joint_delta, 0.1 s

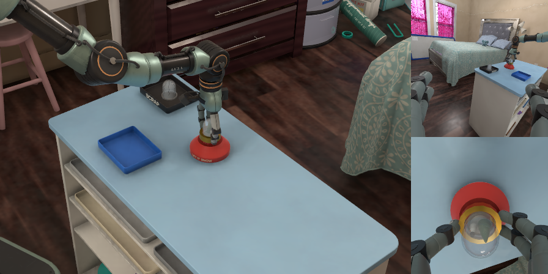R joints 24 33 48 30 -78 -68, 486 -537 66, 0 0 -100, 69 72 0, 50, tips 0 -34 145, 12 33 146, -12 33 146. L joints 13 37 47 124 -91 -17, 495 356 225, 39 -92 -7, -91 -39 9, 126, tips 0 75 145, 12 -74 147, -12 -74 147. Torso joints 776. Base. Camera -797 -1260 1201, 68 39 -62, 50 -86 1

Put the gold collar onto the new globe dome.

R508497487496505789485t500518495i500486497m500486497 L500500500499501501500 B500500500
